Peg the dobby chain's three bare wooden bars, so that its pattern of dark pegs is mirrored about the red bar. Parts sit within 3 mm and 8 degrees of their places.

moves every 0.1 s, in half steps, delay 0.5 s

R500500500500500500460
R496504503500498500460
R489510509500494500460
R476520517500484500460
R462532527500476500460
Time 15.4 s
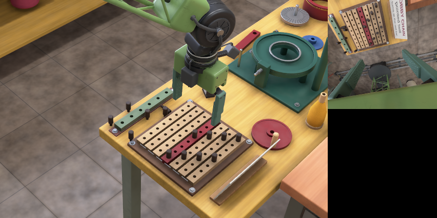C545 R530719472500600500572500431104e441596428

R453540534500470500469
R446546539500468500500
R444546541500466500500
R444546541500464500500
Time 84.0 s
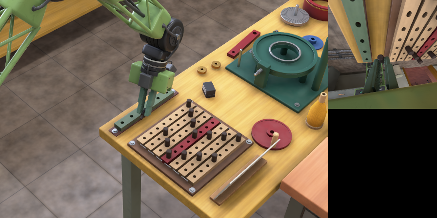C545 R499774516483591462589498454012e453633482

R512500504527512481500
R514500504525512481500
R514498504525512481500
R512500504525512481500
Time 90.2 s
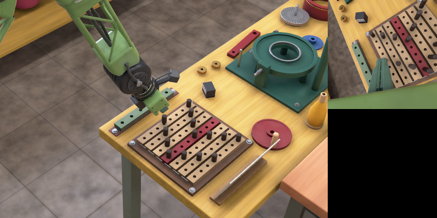C545 R515768517537588530552507415000e446613460

R498504498481500520500
R498506498484500516500
R498512498488500513500
R498520498493500507500
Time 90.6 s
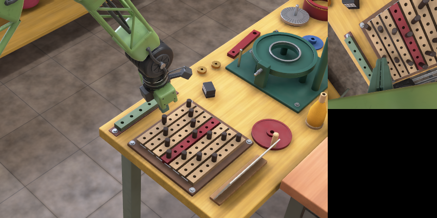C545 R514768517516597515552505415000e449615461

R500524500
R500514500
hold
hold
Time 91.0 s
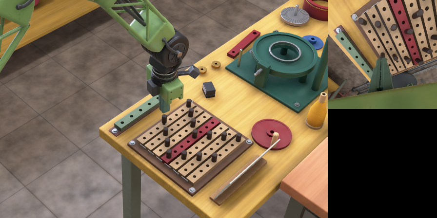C545 R514769516502600502552500414000e453620465

hold
R500506502
R500512502
R500514500
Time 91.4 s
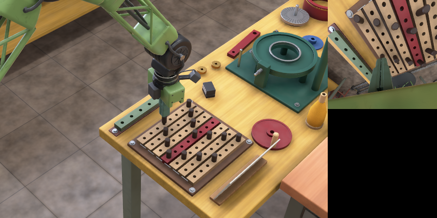C545 R514773516500600500552500414000e455623467

R500512500
R500514500
R500518500
R500524500
R500528500
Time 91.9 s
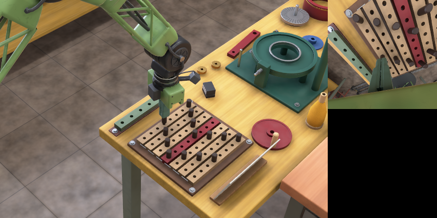C545 R514775516500600500552500414000e455624468

R500532500
R500536498
R500540498
R498542498
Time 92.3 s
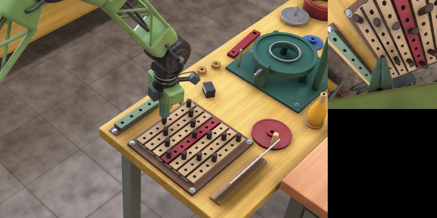C545 R514775516501600500552500414000e456624468

R498546500
R500546500
R500544498
hold
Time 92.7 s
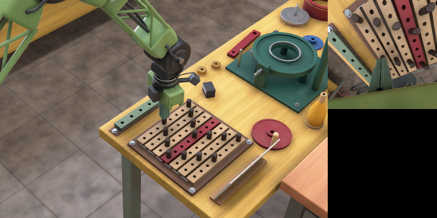C545 R514776516501600500552500414000e456625468

hold
R500520500
R500498500
R500484500
R498470498
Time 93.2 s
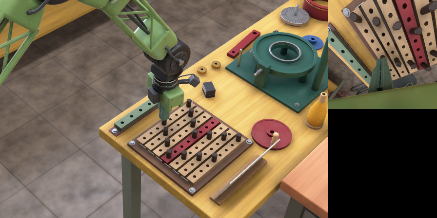C545 R514777516501600501552500414000e457625469

R497450496
R489436491500500500540
R473432474500500500540
R459438456500500500540
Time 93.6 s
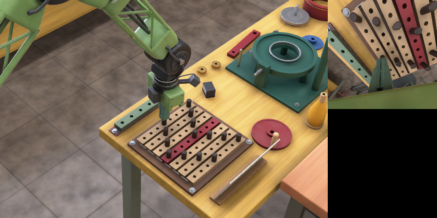C545 R514776516500600500552500414000e456625468

R450440447500500502540
R447442445500500502540
R448448447500500500535
R456454454
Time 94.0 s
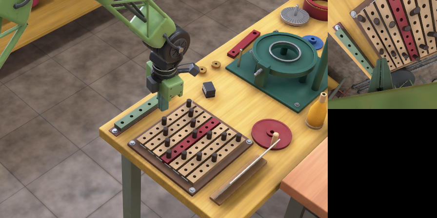C545 R512765514500600500552500414003e452619464

R468468468
R480482481
R491492493
R498498498
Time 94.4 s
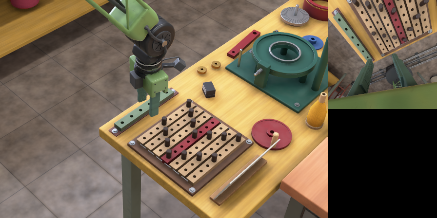C545 R501751503500600500552500414057e441606454

hold
hold
hold
hold
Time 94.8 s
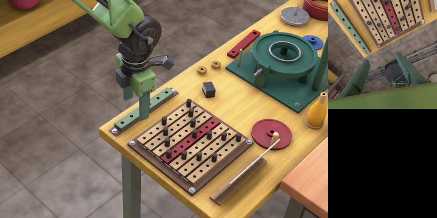C545 R495745496500600500552500414070e433598446

hold
hold
hold
hold
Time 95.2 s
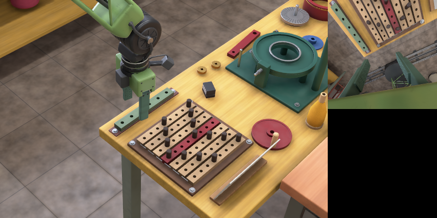C545 R495745496500600500552500414070e432598446

hold
hold
hold
hold
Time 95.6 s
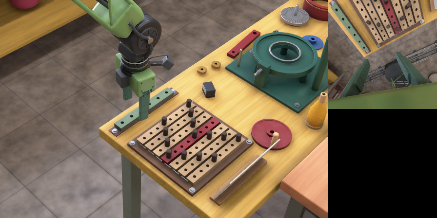C545 R495745496500600500552500414070e432598446

done
